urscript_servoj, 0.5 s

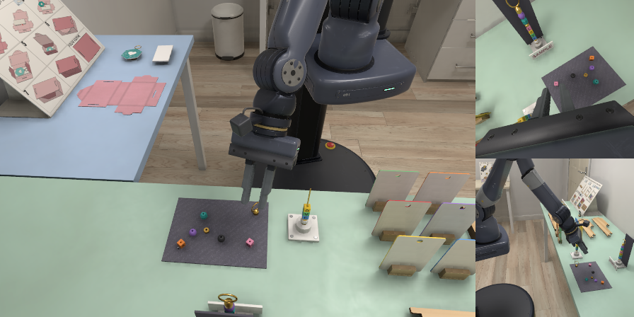R joints 42 43 95 37 9 135, 487 -349 106, 48 -30 -83, -52 -85 0, 21. Torso joints 480. Camera 819 -419 566, -69 9 -72, 18 98 -4
servoj([0.7253, 0.7499, 1.6663, 0.6445, 0.1638, 2.3570])
rq_move(207)
set_torso([0.480])

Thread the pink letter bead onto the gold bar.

servoj([0.7018, 0.8852, 1.5707, 0.3496, 0.1363, 2.7094])
